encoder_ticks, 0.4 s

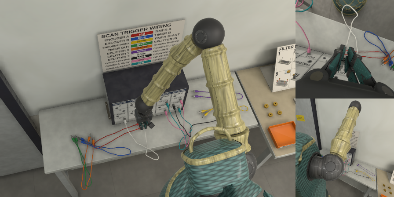R joints 135 17 20 131 -77 -28 104, 550 -154 164, 3 -1 -100, 43 90 0, 11. Torso joints 787. Base. Camera 11 340 1729, 36 -34 -87, -65 -76 3
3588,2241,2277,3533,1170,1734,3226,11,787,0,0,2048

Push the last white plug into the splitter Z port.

3532,2252,2158,3539,949,1824,3358,0,787,0,0,2048
